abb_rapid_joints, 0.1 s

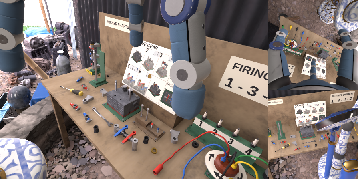R joints 38 3 -8 70 0 107 -135, 308 -249 558, 0 0 -100, 0 100 0, 142, tips 0 -82 147, 71 41 147, -71 41 147. Torso joints 586. Base. Camera 232 -361 609, 59 60 -54, 74 -67 7
MoveAbsJ [37.7,2.7,-7.9,70.5,0.4,106.8,-135.4], vmax, fine, tool0;
g_MoveTo 142.1;
Set_thumb [0.0,-81.7,146.7];
Set_index [70.6,40.8,146.7];
Set_middle [-70.6,40.7,146.8];
Set_torso [586.3];
Set_base [0.0,0.0,0.0];

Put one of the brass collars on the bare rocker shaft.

MoveAbsJ [36.2,2.4,-6.9,75.5,0.3,102.0,-131.6], vmax, fine, tool0;
g_MoveTo 127.8;
Set_thumb [0.0,-70.4,146.7];
Set_index [61.3,35.1,146.8];
Set_middle [-61.3,35.0,146.8];
